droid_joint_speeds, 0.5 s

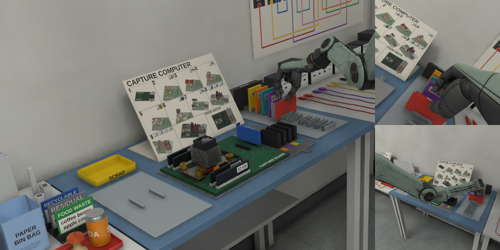R joints 38 42 53 43 -56 -48, 774 -350 906, 32 11 -94, 95 -1 32, 23, tips 19 35 148, 31 77 150, 8 77 149, -13 48 80. Torso joints 658. Base. Camera -389 1007 1493, 74 -56 -36, -63 -76 -11

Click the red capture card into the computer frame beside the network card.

[0.01, 0.02, -0.19, 0.12, 0.11, -0.19, 0.81, 0.000, 0.000, 0.000, 0.000, 0.000, 0.000, 0.000, 0.000, 0.000, 0.000, 0.000, 0.000, 0.000, 0.000, 0.000, 0.000]
